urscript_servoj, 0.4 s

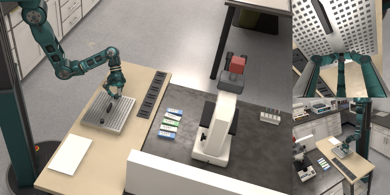R joints 2 11 107 -40 -103 -118, 442 -83 942, 0 0 -100, -20 98 0, 15, tips 0 -15 151, 14 8 151, -14 8 151. Torso joints 775. Base. Camera 220 -1412 2136, 21 72 -66, 97 -21 8
servoj([0.0409, 0.1940, 1.8635, -0.6953, -1.7971, -2.0621])
rq_move(229)
set_thumb([0.000, -0.015, 0.151])
set_index([0.014, 0.008, 0.151])
set_middle([-0.014, 0.008, 0.151])
set_torso([0.775])
set_base([0.000, 0.000, 0.0000])

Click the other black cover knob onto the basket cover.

servoj([0.0406, 0.1943, 1.8614, -0.6954, -1.7955, -2.0609])
rq_move(228)
set_thumb([0.000, -0.016, 0.151])
set_index([0.015, 0.008, 0.151])
set_middle([-0.015, 0.008, 0.151])
set_base([0.000, 0.000, -0.0002])
